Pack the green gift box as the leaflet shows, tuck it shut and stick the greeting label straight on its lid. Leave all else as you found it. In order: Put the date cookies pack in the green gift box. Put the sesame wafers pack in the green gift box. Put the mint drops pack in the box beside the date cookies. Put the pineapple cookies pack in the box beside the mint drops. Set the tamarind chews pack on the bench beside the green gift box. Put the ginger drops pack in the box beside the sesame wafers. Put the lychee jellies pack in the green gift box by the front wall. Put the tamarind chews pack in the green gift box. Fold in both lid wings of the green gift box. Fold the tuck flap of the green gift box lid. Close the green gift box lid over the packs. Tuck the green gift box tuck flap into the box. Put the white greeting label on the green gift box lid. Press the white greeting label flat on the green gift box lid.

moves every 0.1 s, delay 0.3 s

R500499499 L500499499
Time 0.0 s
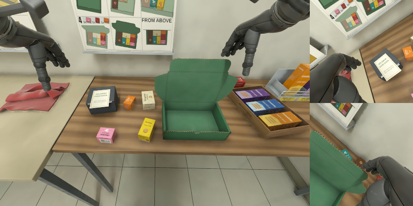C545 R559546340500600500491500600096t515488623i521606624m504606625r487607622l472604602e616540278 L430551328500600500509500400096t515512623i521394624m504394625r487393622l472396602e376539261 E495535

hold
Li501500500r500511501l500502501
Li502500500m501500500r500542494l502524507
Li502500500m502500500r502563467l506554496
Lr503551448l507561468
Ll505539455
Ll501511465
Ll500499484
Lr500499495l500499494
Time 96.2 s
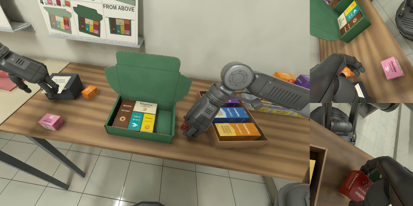C548 R539602316485592537452526416055t516510625i523581626m506580625r490543556l478542551e622557285 L395584334477596515403478493055t515488625i524418625m507418625r490459566l478461559e385544254 E478539

hold
hold
hold
L500499499
Rt500515499
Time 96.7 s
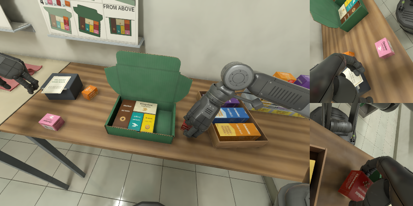C547 R539602316485592537452526417055t516510625i523581626m506580625r490543556l478542551e622557284 L383583336477596517403478491055t515488625i524418625m507418625r490459566l478461559e387543256 E478539

hold
R500499500
hold
hold
R500499499
hold
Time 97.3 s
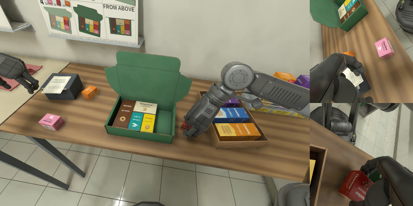C547 R539602316485592537451526417055t515510625i523581626m506580625r490543556l478542551e622557284 L383583336476596517403478491055t515488625i524418625m507418625r490459566l478461559e387543256 E478539

hold
R499508499500500499500
R499516500
R499519499
R500515499t500511499i500493499m500495500
R500508499t500504500i500498500m500498500
Rt500499500i500501500m500501500
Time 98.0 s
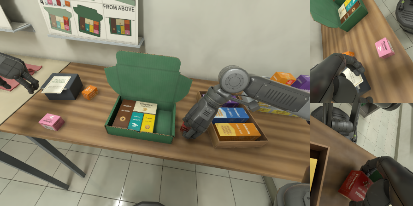C547 R539607317486592537452526416055t515510625i523581626m506580625r490543556l478542551e621558285 L383583336476596517403478491055t515488625i524418625m507418625r490459566l478461559e387543256 E478539

Rt500499500
Rt500499500i500502500m500502500
Rt500498500i500502500m500502500
Rt500495500i500507500m500508500r500499501l500499501
Rt500495500r500499502
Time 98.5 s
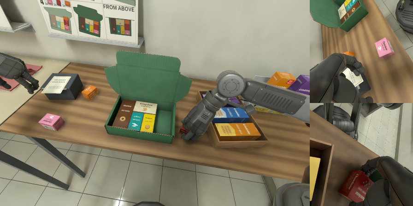C547 R539610317486592537452526416060t515508624i524583626m507582626r490543556l478542551e621558285 L383583336476596517403478491055t515488625i524418625m507418625r490459566l478461559e387543256 E478539

Rt500498500r500498506l501498505
Rr500499504l501499504
Rr500499507l501498504
R500495499r500499505l501498503
R500491499i500501499r500499503l500499503
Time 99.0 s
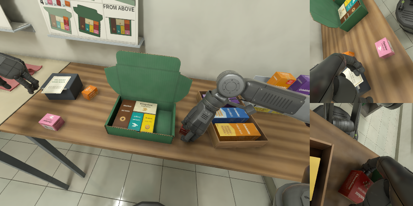C547 R539610317486592537452526416071t515504625i524589626m507590626r490541561l479540555e621558285 L383583336476596517403478491055t515488625i524418625m507418625r490459566l478461559e387543256 E478539

R500491499r500500502
hold
Rl500501501
hold
Ri500500501
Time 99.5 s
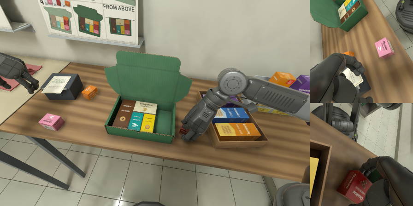C547 R539607317486592537452526416071t515504625i524590625m507590626r490540566l478538559e621558285 L383583336476596517403478491055t515488625i524418625m507418625r490459566l478461559e387543256 E478539

R499494499
R499484499500501500500
R500469503499507500500
R503454510496518499500
R505443516494526499500
R505440518492530500500
R506440519492532501500e491492513
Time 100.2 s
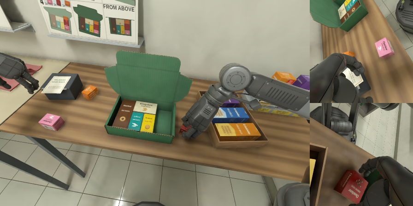C547 R539600318488592537447526419071t515504625i524590626m507590626r490541566l478539559e621557286 L383583336476596517403478491055t515488625i524418625m507418625r490459566l478461559e387543256 E478539

R506442519491533502500
R506445520491535503500
R506451522492536504500
R507455525493537505500
R508461528494538505500
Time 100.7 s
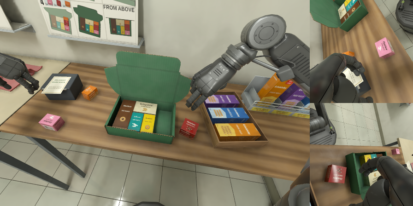C547 R543572327503597525413515454071t515504625i524590626m507590626r490541566l478539559e617554292 L383584336476596517403478491055t515488625i524418625m507418625r490459566l478461559e387544256 E478539

R508467532494539506500
R507472535496539507500
R506477538497539509500e495494506
R504479540498539509500e494492506
R503483536498535509500
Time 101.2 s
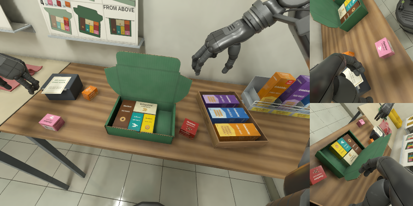C547 R546553340505599509401504514071t515504625i524590626m507590626r490541566l478539559e613551296 L383584336476596517403478491055t515488625i524418625m507418625r490459566l478461559e387543256 E478539

R500486528499529508500
R500492518500520505500
R499496508501510502500
hold
hold
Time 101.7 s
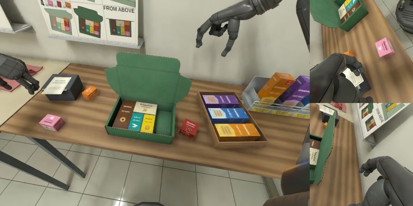C547 R548545357495600504425493565071t515504625i524590626m507590626r490541566l478539559e610549299 L383584336476596517403478491055t515488625i524418625m507418625r490459566l478461559e387544256 E478539

hold
hold
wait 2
R499498498
hold
hold
